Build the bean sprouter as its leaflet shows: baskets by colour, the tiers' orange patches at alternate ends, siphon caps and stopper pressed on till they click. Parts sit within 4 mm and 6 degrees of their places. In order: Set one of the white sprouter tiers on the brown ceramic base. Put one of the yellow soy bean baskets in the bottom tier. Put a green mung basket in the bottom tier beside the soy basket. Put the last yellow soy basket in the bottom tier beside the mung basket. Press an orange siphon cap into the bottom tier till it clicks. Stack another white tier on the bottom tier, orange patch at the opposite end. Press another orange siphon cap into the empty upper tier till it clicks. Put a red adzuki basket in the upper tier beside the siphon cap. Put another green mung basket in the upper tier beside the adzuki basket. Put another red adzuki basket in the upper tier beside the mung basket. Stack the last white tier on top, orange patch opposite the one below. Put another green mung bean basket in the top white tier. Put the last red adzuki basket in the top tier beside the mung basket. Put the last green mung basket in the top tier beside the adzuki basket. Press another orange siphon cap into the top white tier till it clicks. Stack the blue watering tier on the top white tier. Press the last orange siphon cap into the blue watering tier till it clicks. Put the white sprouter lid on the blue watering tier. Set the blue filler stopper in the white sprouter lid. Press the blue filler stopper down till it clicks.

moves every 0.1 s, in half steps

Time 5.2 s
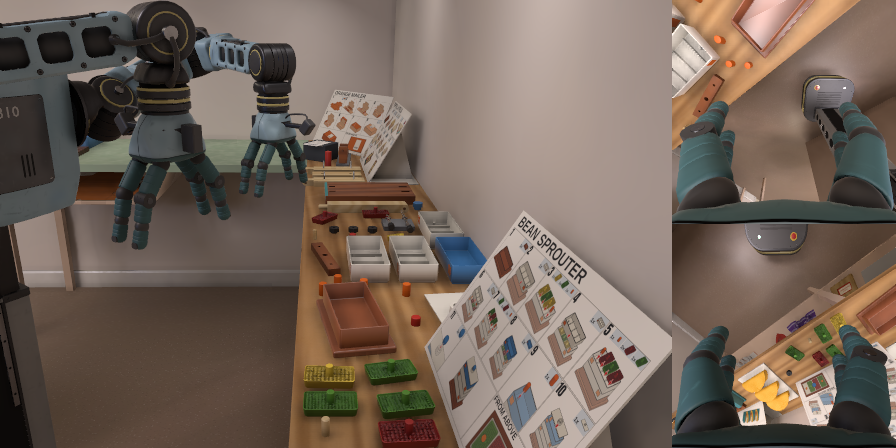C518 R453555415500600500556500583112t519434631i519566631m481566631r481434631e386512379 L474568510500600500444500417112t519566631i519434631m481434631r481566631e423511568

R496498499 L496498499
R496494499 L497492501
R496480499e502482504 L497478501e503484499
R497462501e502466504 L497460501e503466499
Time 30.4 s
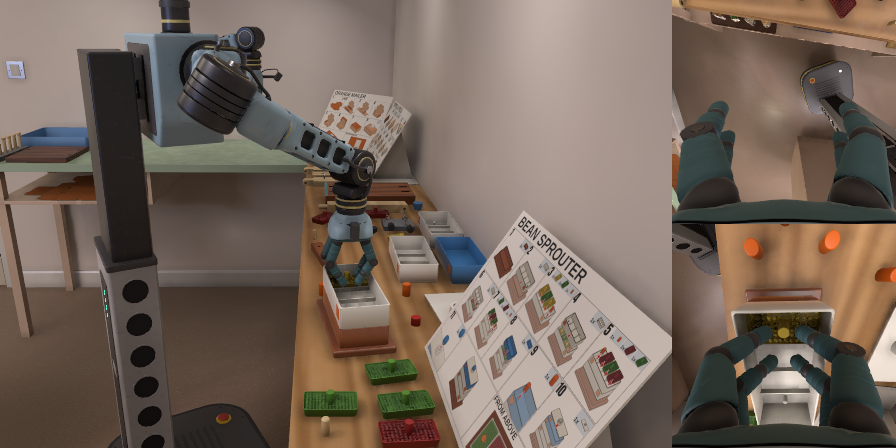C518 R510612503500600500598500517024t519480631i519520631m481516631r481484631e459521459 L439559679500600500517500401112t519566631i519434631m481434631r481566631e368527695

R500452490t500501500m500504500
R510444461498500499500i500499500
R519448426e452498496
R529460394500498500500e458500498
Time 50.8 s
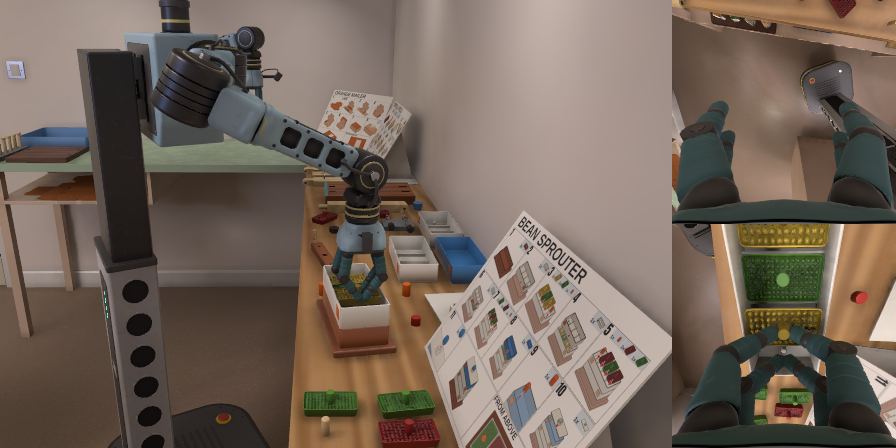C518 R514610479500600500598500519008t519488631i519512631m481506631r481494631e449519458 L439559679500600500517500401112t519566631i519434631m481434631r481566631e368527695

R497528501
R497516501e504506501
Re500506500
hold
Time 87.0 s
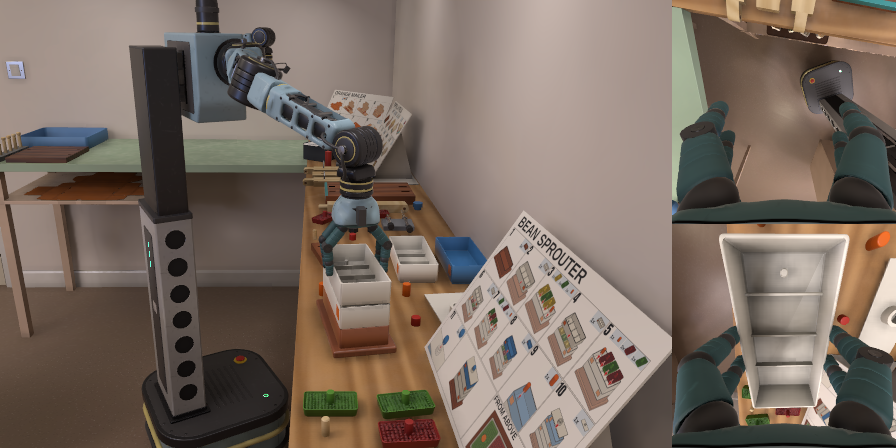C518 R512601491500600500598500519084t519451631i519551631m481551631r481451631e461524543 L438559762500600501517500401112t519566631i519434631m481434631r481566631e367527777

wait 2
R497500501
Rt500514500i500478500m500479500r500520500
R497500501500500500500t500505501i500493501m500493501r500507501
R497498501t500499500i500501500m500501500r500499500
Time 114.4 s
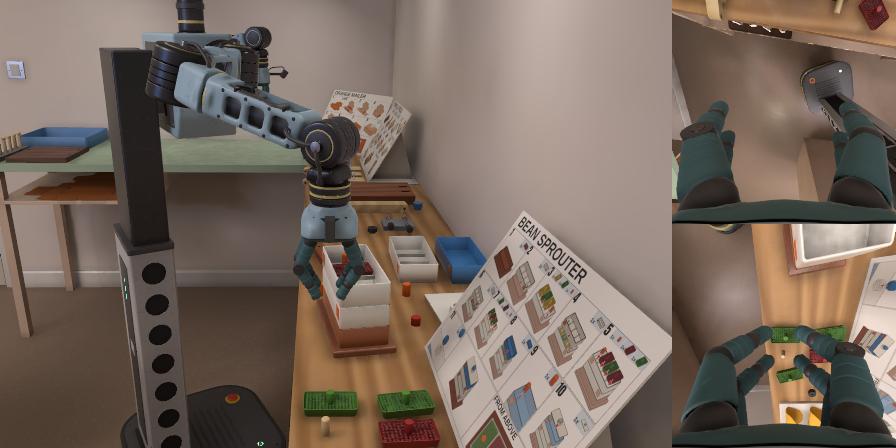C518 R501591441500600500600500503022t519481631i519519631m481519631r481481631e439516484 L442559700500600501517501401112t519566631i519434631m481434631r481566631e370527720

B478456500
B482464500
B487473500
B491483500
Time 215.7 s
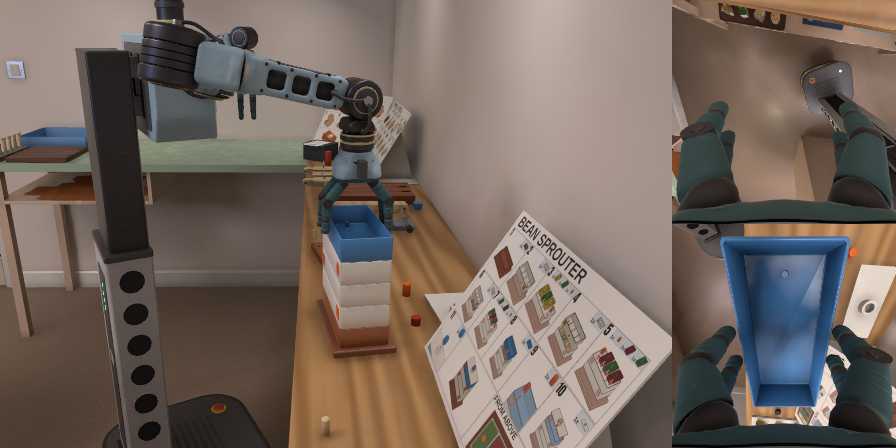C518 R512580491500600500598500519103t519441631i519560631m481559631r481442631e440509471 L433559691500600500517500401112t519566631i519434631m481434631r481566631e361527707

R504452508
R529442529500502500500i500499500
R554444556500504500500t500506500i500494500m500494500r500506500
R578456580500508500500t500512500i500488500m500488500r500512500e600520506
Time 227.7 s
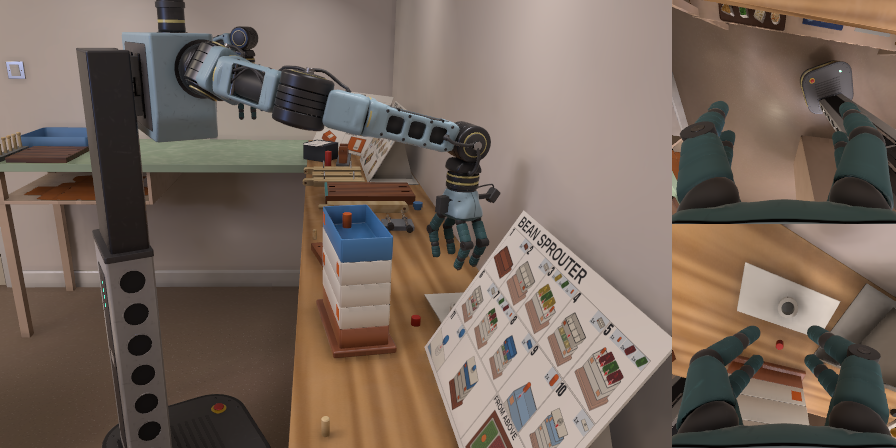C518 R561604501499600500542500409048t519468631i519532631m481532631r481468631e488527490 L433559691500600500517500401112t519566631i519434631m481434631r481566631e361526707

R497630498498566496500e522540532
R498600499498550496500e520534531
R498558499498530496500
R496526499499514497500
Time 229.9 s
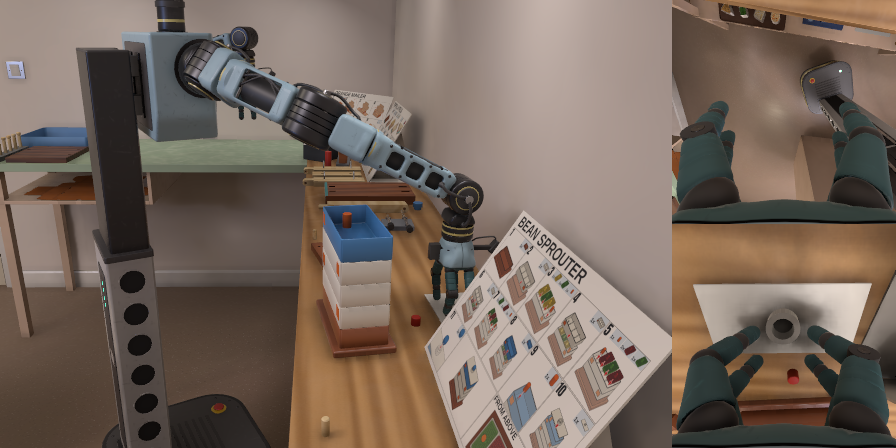C518 R561626501499600499513499401048t519468631i519532631m481532631r481468631e493535498 L433559692500600500517500401112t519566631i519434631m481434631r481566631e361526707

R497526501501500498500
Rm500495500r500505500
Rt500504500i500495500m500495500r500505500
Rt500504500i500495500m500494500r500505500
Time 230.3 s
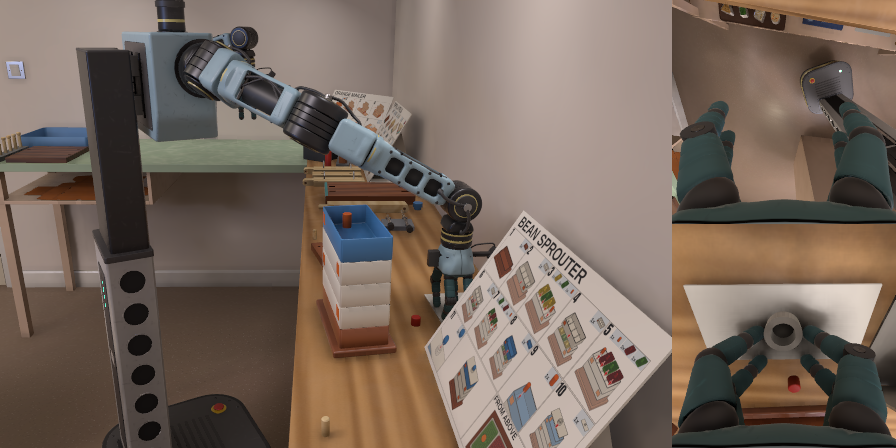C518 R561628501500600500513500401037t519473631i519527631m481526631r481473631e493537499 L433559691500600500517500401112t519566631i519434631m481434631r481566631e361526707

Rt500504500i500495500r500505500
Rt500499500i500501500m500494500r500505500
Ri500501500m500494500r500505500
Rm500494500r500505500
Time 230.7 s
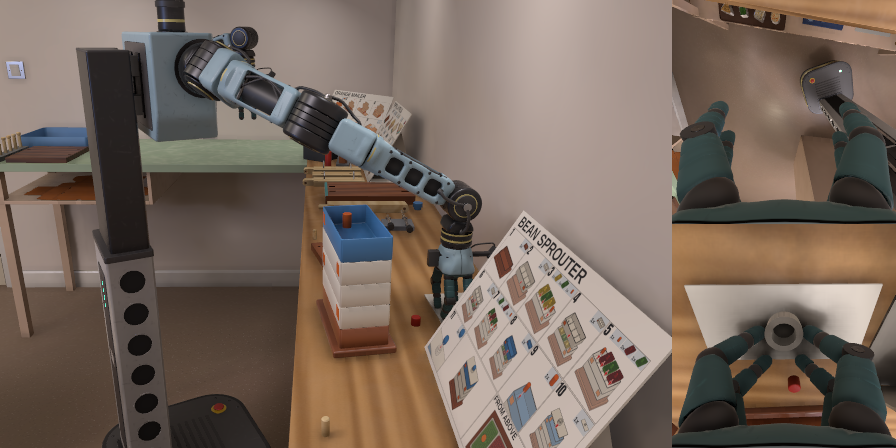C518 R561628501500600500513500401038t519473631i519527631m481520631r481479631e493537499 L433559692500600500517500401112t519566631i519434631m481434631r481566631e361526707

Rm500494500r500505500
Rm500494500r500505500
Rm500494500r500505500
Rm500494500r500505500
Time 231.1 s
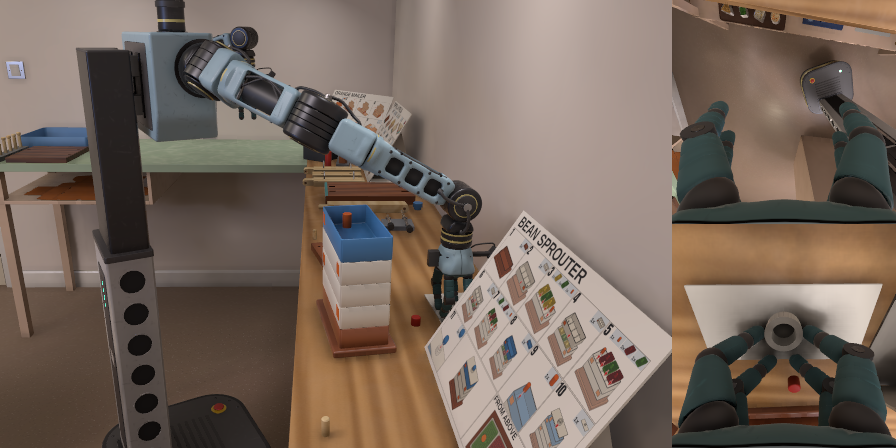C518 R561628501500600500513500401038t519473631i519527631m481513631r481484631e493537499 L433559691500600500517500401112t519566631i519434631m481434631r481566631e361526707

Rm500494500r500505500
Rm500494500r500505500
Rm500494500r500505500
Rm500495500r500505500
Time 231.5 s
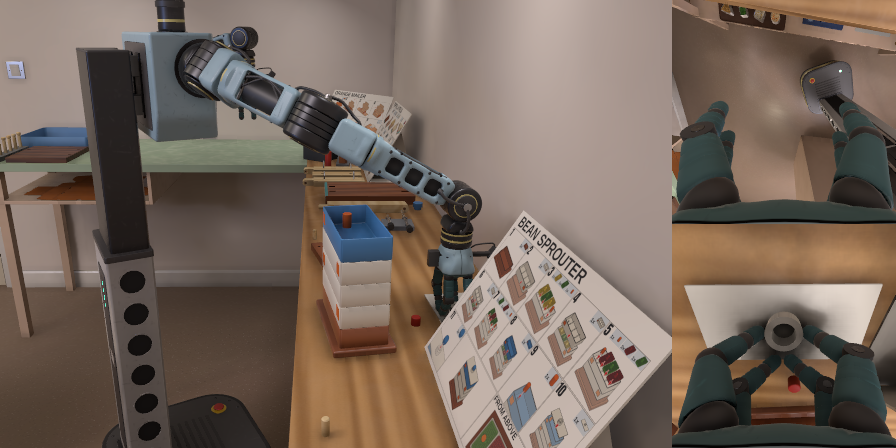C518 R561628501500600500513500401038t519473631i519527631m481507631r481490631e493537499 L433559691500600500517500401112t519566631i519434631m481434631r481566631e361526707

Rr500505500
Rr500505500
Rt500503500i500495499m500495498r500504498
Rt500508499i500487497m500487494r500511495
Rt500505500i500495500m500498499r500504499
Rt500503499i500495499m500494497r500506498
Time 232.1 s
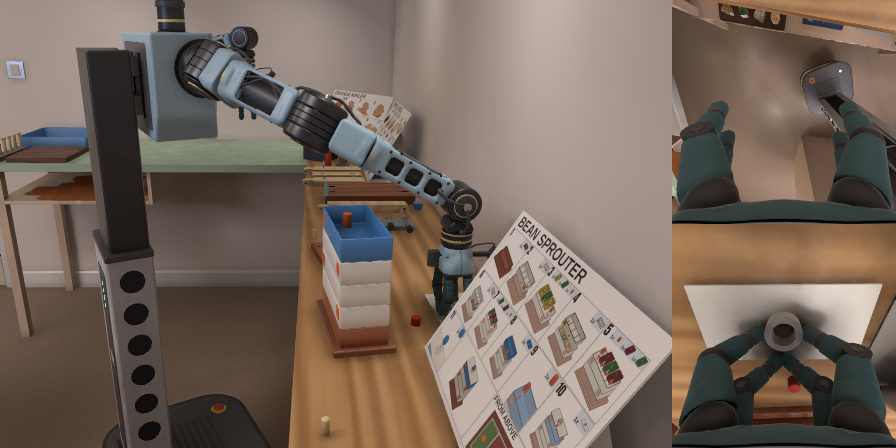C518 R561628501500600500513500401034t519475631i519525631m481505632r481493631e493537499 L433559692500600500517500401112t519566631i519434631m481434631r481566631e361526707

Rt500507498i500488497m500487493r500513494
Rt500512496i500480493m500480488r500520489
Ri500480493m500479488r500520489
R500494500t500513496i500480493r500520489
R499470502
R497440501
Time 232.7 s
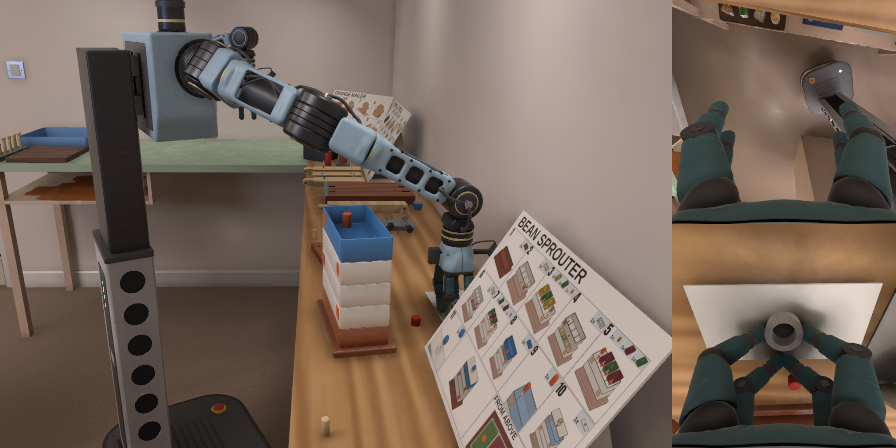C518 R561626501500600500513500401032t519476630i519524631m481504631r481494631e493537499 L433559691500600500517500401112t519566631i519434631m481434631r481566631e361526707

R497410501
R496392499
R498382499
R497378501
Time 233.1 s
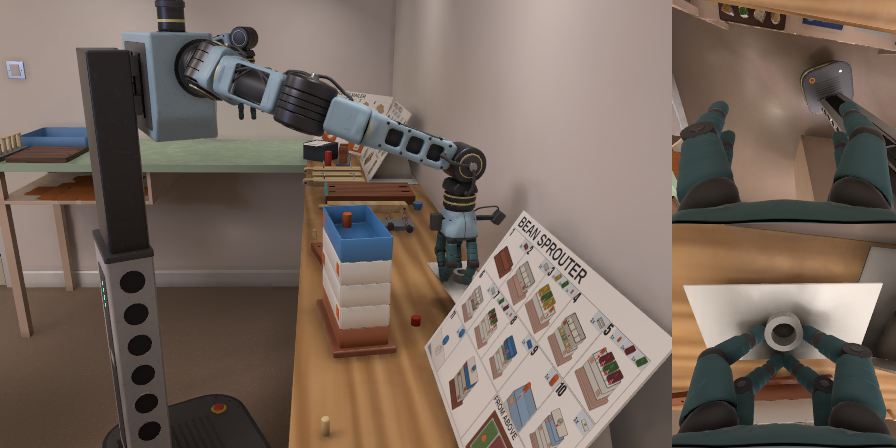C518 R561607501501600500513500401032t519476630i519524631m481504631r481494631e489529492 L433559691500600500517500401112t519566631i519434631m481434631r481566631e361526707

R497378501
R497378501
R497378501
R497378501
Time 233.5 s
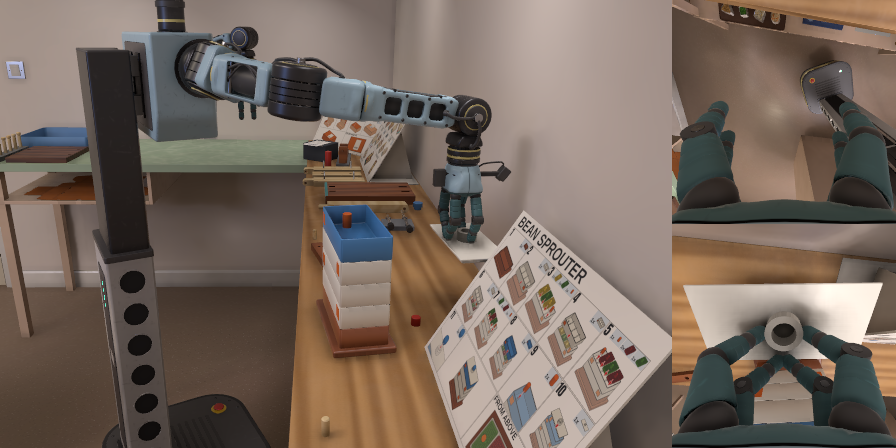C518 R561586501501600500513500401032t519476630i519524631m481504631r481494631e486523488 L433559691500600500517500401112t519566631i519434631m481434631r481566631e361526707

R497378501
R497378501
R497378501
R497380501
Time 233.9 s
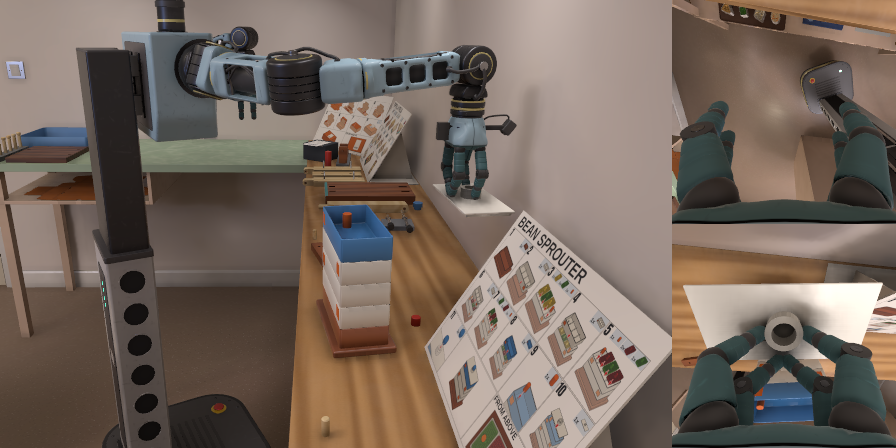C518 R561564501501600500513500401032t519476630i519524631m481504631r481494631e485520487 L433559691500600500517500401112t519566631i519434631m481434631r481566631e361526707

R492382497
R481394489
R448444467
R413500443499498502500
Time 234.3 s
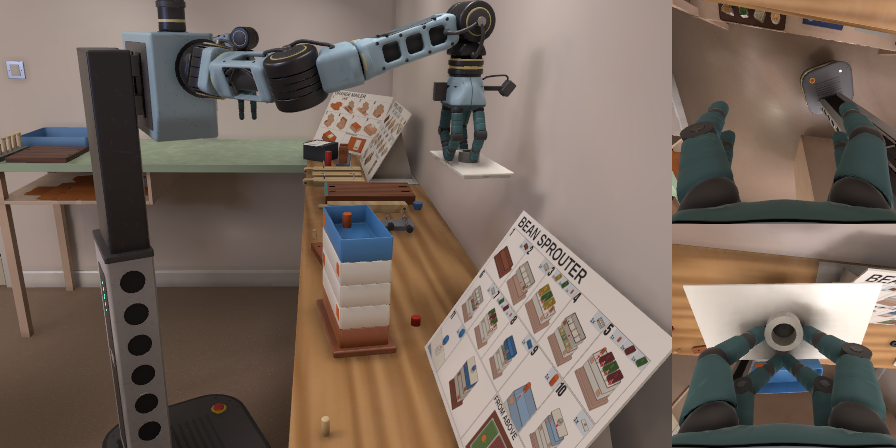C518 R556550497501600500513500401032t519476630i519524631m481504631r481494631e485517487 L433560692500600500517500401112t519566631i519434631m481434631r481566631e361526707

R388540426499496502500e384482425
R382554422502494501500e377484435
R388556426
R400556437503496502500
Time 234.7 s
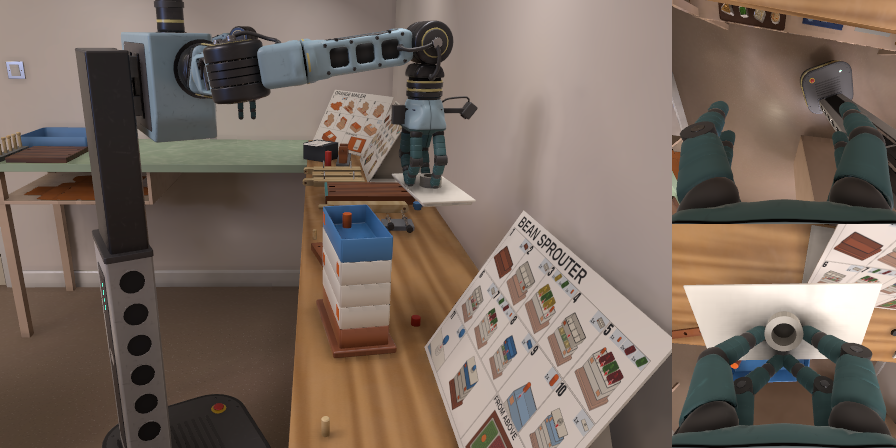C518 R537559484501600499516499401032t519476630i519524631m481504631r481494631e464514475 L432559691500600501517500401112t519566631i519434631m481434631r481566631e361527707

R425554454501496503500
R451548472
R474532485502498501500
hold
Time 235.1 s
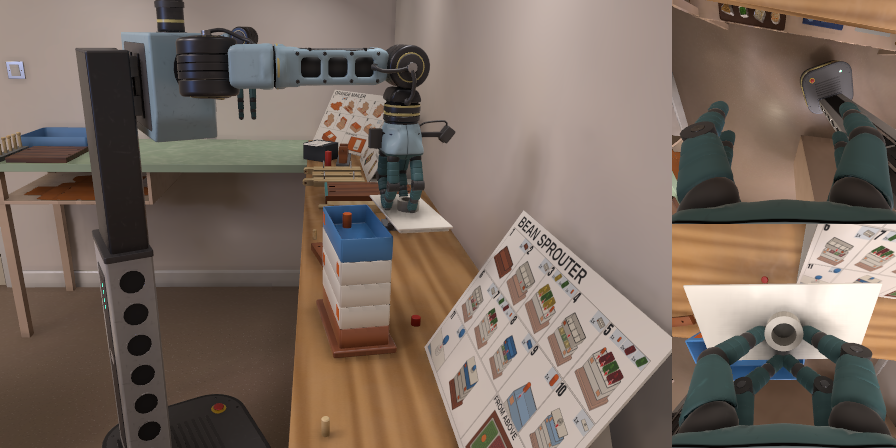C518 R529567478500600500518500402032t519476630i519524631m481504631r481494631e453513472 L433559692500600500517500401112t519566631i519434631m481434631r481566631e361527707

hold
hold
hold
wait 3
R475500512
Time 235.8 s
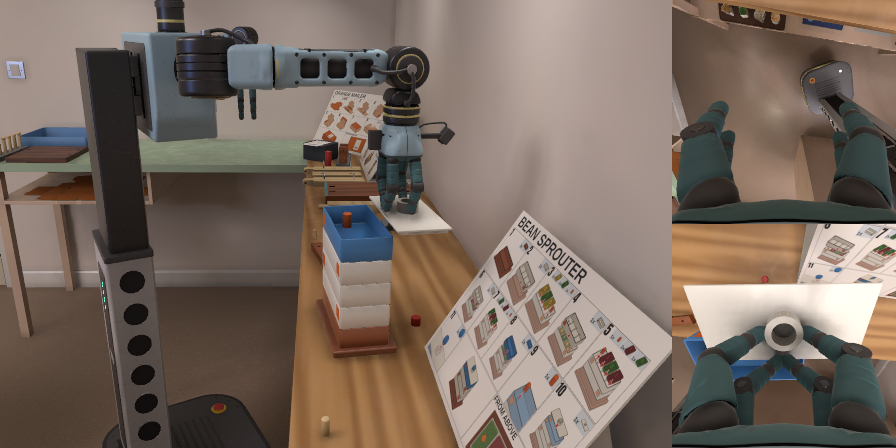C518 R529567478500600500518500402032t519476630i519524631m481504631r481494631e453513472 L433559691500600500517500401112t519566631i519434631m481434631r481566631e361527707

R450504527
R417508543
R398512554500498500500e410496497
R402510552
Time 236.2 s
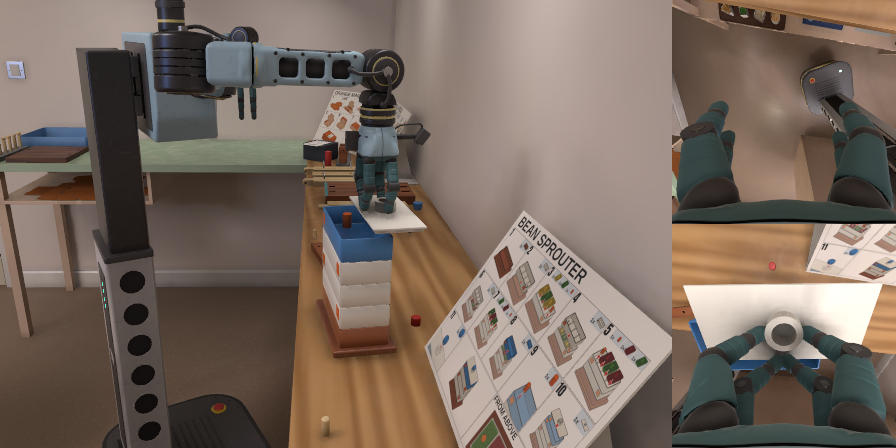C518 R518569484500600499519499402032t519476630i519524631m481504631r481494631e442511471 L433559691500600501517500401112t519566631i519434631m481434631r481566631e361527707

R420510542
R453506526
hold
hold
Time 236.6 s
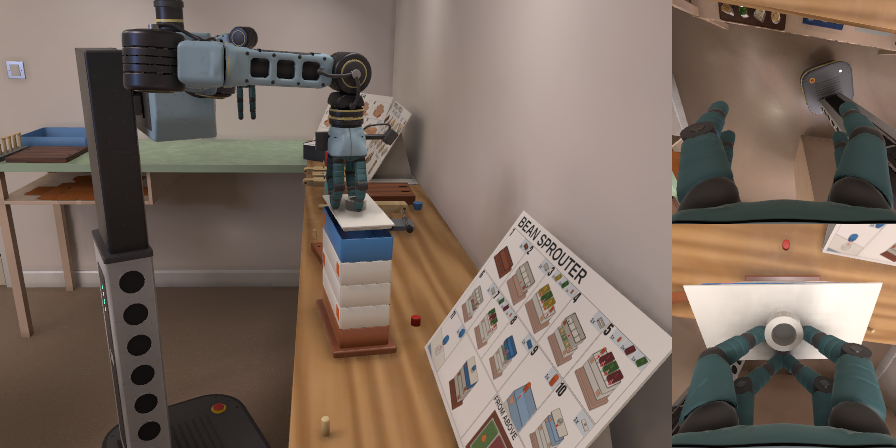C518 R507570490501600499519499402032t519476630i519524631m481504631r481494631e433511472 L432559692500600500517500401112t519566631i519434631m481434631r481566631e361527707

hold
hold
hold
hold
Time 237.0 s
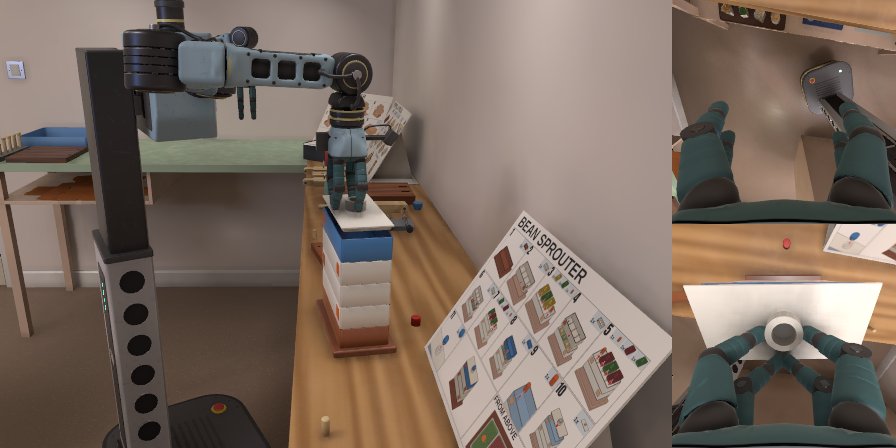C518 R507570490500600500519500402032t519476630i519524631m481504631r481494631e433511472 L433559691500600500517500401112t519566631i519434631m481434631r481566631e361527707

R497498501
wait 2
R498508499
R497516498
R497522498
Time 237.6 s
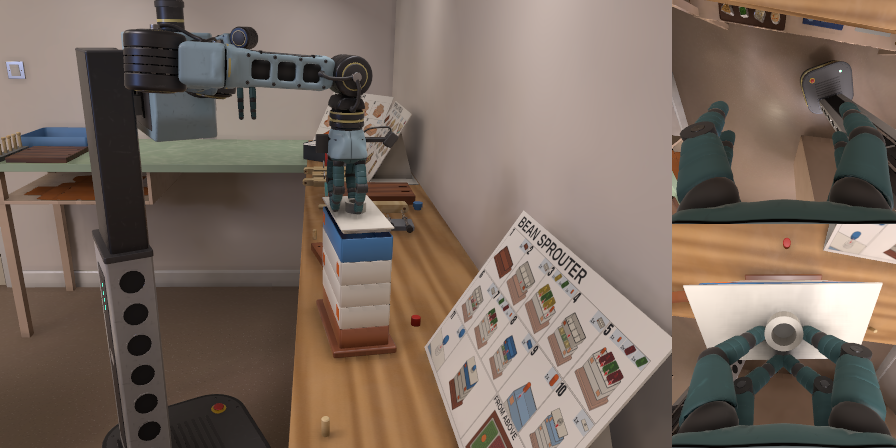C518 R507572490500600500519500402032t519476630i519524631m481504631r481494631e433511472 L433559692500600500517500401112t519566631i519434631m481434631r481566631e361527707

R498522499
R498516499501498498500
hold
R497500501
